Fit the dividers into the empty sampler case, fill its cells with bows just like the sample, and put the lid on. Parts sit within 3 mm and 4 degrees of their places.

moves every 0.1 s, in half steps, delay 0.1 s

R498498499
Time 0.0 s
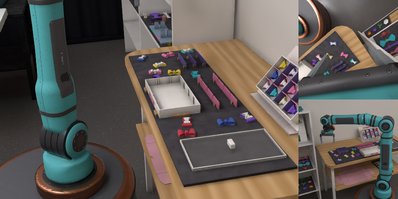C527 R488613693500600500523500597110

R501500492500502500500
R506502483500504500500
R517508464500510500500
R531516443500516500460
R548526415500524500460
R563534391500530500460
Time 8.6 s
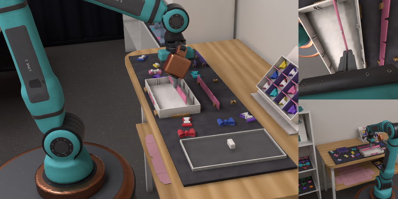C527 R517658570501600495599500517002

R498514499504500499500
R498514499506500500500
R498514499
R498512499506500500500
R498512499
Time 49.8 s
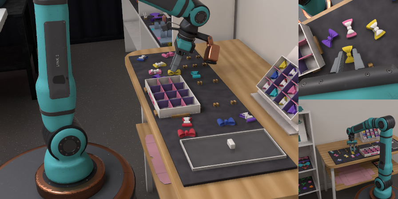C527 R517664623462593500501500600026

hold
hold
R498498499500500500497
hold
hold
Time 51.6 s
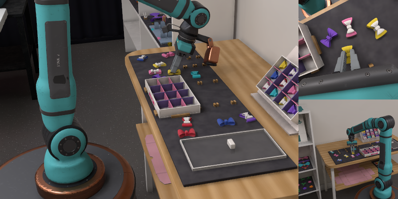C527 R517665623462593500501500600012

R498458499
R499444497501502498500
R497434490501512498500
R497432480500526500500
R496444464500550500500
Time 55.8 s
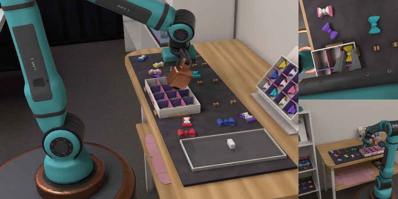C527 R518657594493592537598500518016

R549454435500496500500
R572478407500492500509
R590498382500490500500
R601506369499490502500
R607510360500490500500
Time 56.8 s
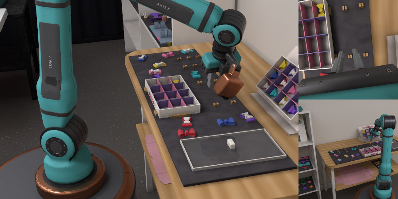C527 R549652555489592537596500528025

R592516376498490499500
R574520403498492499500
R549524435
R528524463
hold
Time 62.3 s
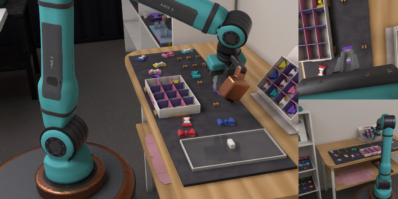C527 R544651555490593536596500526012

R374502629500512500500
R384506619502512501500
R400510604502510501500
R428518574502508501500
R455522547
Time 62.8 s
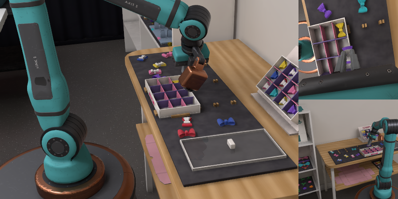C527 R523652577493593537598500519012

R477518523
hold
R495504502
hold
hold
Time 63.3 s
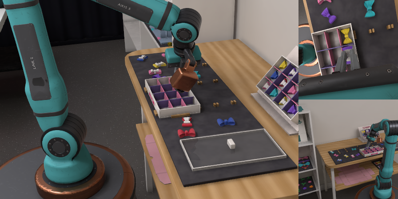C527 R520655580493593537598501518012

hold
R500506500
R502516501
R502530501
R499538502
R497538501
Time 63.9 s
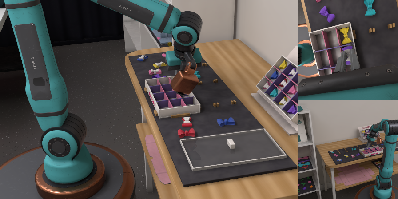C527 R521659580493593537598501518012

R497534501
hold
R498510499
R498502499
hold
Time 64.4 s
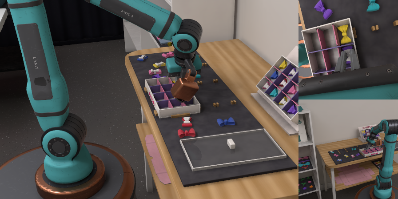C527 R521663580493593537598501518012

hold
R500498500498500499504
hold
hold
R498488499
R498478499
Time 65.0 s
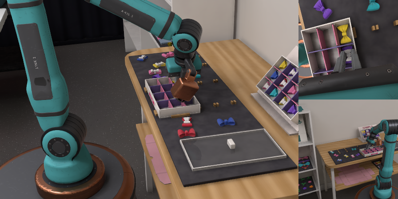C527 R521663580493593536598500518016

R498460499
R497446503
R493432512502492501500
R486428527502480501500
R475444551502458501500
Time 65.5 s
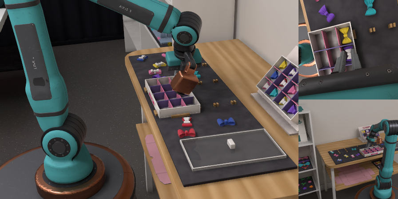C527 R520655581492593536598500519016

R464466574500438500509
R453486600500418500500
R447498615500406500500
R443504626502396501500
R441506627502392501500
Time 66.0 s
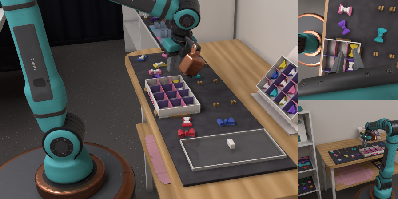C527 R513650597477593529579501561025

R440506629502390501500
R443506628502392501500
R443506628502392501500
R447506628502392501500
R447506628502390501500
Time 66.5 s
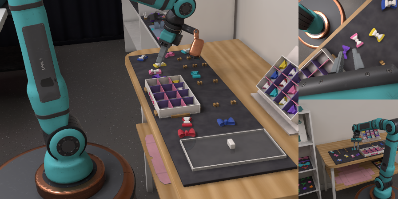C527 R503651621464593506518501598025

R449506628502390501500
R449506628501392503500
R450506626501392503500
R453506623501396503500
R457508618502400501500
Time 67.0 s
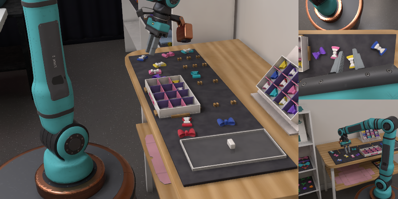C527 R493653646469593480447501585025

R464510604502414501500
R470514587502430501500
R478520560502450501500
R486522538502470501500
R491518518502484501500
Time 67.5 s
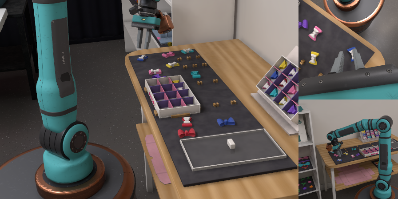C527 R487655663482593467413500550025

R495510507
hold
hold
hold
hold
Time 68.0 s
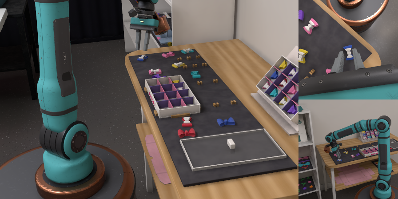C527 R487657665483593467410500544025

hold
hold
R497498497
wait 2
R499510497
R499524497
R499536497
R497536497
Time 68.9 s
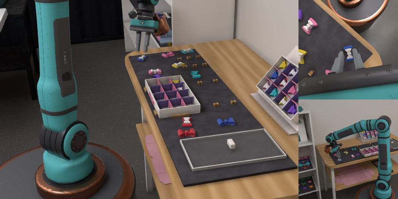C527 R487660665483593467410500544025

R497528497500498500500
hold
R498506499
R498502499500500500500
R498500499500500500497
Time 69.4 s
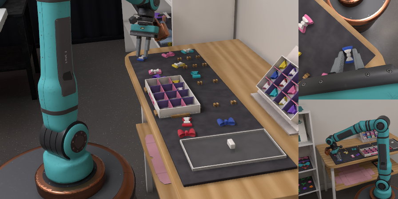C527 R486664665484593466410500543025

hold
R498498499500500500497
hold
R498496499500500500497
hold
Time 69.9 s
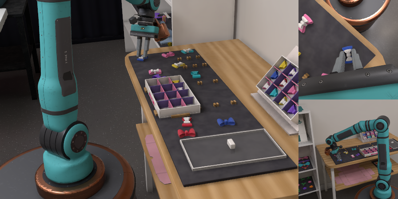C527 R486665665483593466410500543016

R499496497500500500497
hold
R498498499500500500497
R498498499
hold
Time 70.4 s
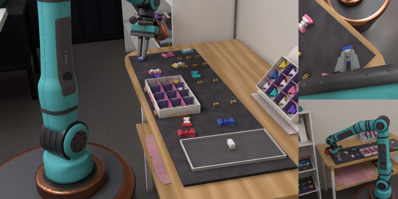C527 R487664665483593466410499543012

hold
R498488499
R498478499
R498460499
R499444496
R503432486501498498500
R509428469500496500500
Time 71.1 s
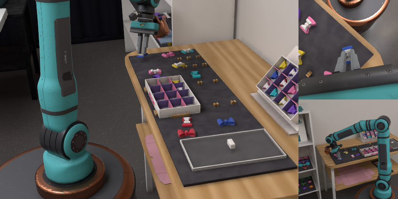C527 R487659665483593466410499543012

R520442435500490500500
R532464401500484500500
R544484367500476500500
R552494346498472499500
R559498334498470499500
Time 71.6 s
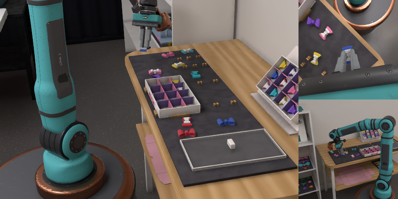C527 R492650649486593466406499535012

R561500328499470497500
R559500326499470497500
R559500326499470497500
R559500328498470499500
R559500328498470499500
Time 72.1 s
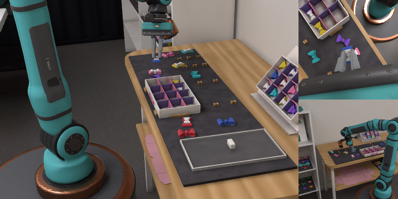C527 R504651617493593464401499516012

R559500326498468499500
R559500326499468497500
R561500328499468497500
R559500332499470497500
R554504347496472499500
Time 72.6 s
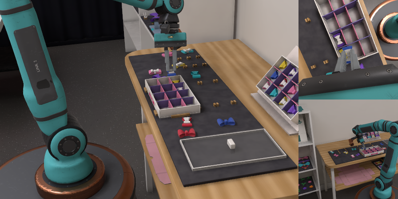C527 R516651584501593464400499496012

R546508368496476499500
R532516405
R520522439499490497500
R509518469499494497500
hold
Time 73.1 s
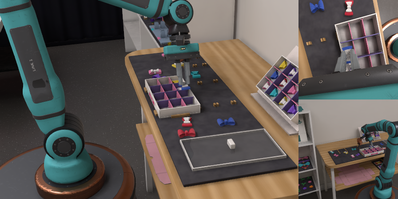C527 R523654563506593464401499483012

hold
hold
R500500500
hold
hold
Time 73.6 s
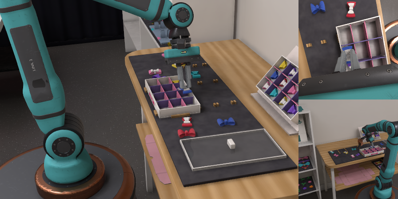C527 R524655562507593463402500482012

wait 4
R498506499500502500500
R498516499501504503500
R498530499
R498538499
R498538499
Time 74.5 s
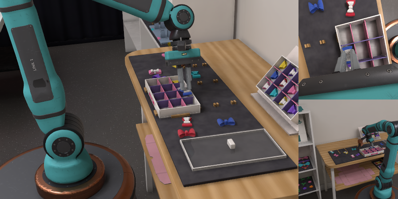C527 R524658562505593464401499484012

R497532501
R497522501
hold
R498504499
hold
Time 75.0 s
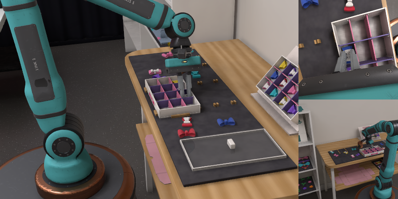C527 R524663562505593464401499484012

hold
R498500499501500498504
hold
R498494499
R498482499
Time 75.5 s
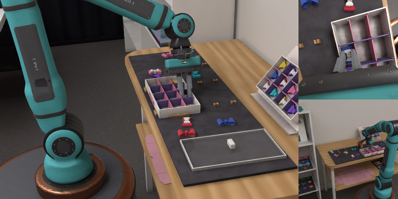C527 R524664562505593464401500484016

R498468499
R498452499
R498438493500506500500
R495430483500516500500
R495436462500532500500
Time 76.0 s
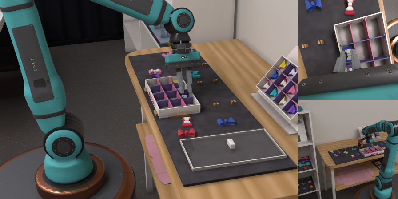C527 R524658562505593464401500484016

R491458437500554500500
R487480412497574501509
R485498395497592501500
R482504385497600501500
R482508381498606499500
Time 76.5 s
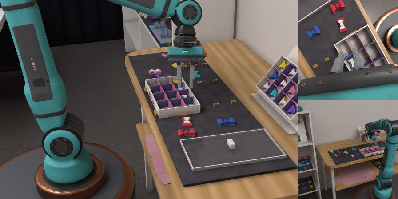C527 R522650548490593465404500526025

R483510379498608499500
R484510379498608499500
R484512381497606501500
R486510386497604501500
R487514395497594501500
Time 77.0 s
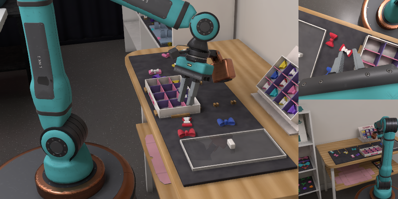C527 R519653525469593480445500583025

R490516411497582501500
R492520433497562501500
R495524456497542501500
R496522475500524500500
hold
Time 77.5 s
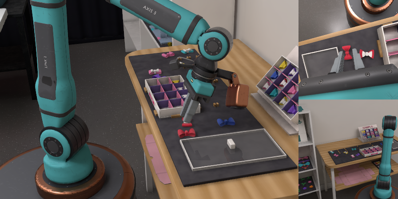C527 R518656510463593496489500599025

R499506496500504500500
R498500499
hold
hold
hold
hold
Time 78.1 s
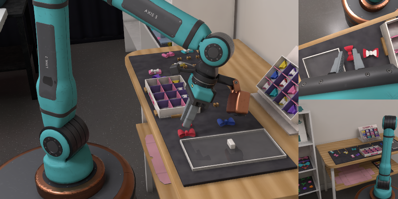C527 R518658509463593497492500600025

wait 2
R499510504
R496524505
R496536505
R497538503
R499528502
hold
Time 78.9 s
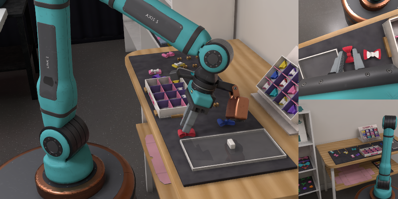C527 R518664509462593497492500600025

R499506502
hold
R498500499500500500497
hold
R498498499500500500497
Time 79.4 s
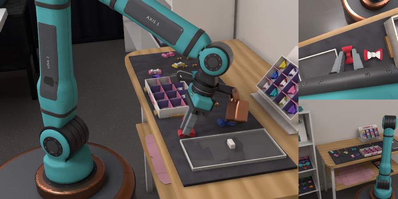C527 R518665509462593497492500600022

R499498502
R499498502498500499497
hold
R497498501500500500497
hold
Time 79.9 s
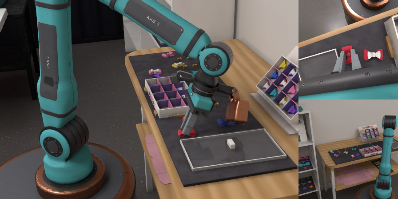C527 R518665509463593497492500600013

R497498501500500500497
hold
hold
hold
R500488500
R500476500
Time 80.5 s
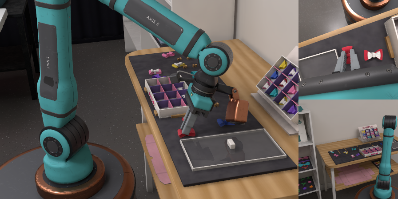C527 R518665509462593497492500600012

R500458500
R499444504500502500500
R499432515500512500500
R502430529500528500500
R506444553500552500500
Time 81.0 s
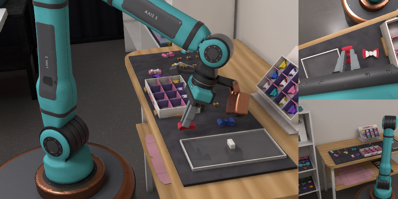C527 R518658510463593497493500600012

R509464574500574500500
R513484592500592500500
R515494604500602500500
R518498607502608501500
R518500607503610499500
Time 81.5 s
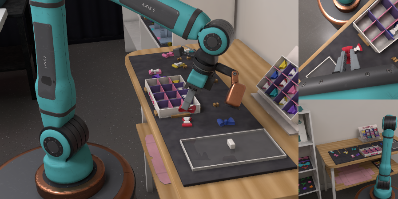C527 R520651523465593514539501592012

R521502606503610499500
R521502601501606498500
R518506592500594500500
R517512576500580500500
R512520554503558499500
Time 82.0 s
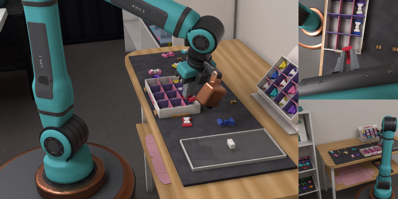C527 R524652544485593534592501539012

R508522535503538499500
R503518516
hold
hold
hold
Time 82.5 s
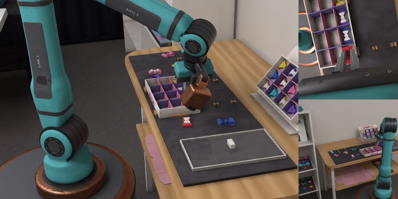C527 R526655550493593537598500518012

hold
R499506502
R501516503
R501530503
R501538503
R499540502
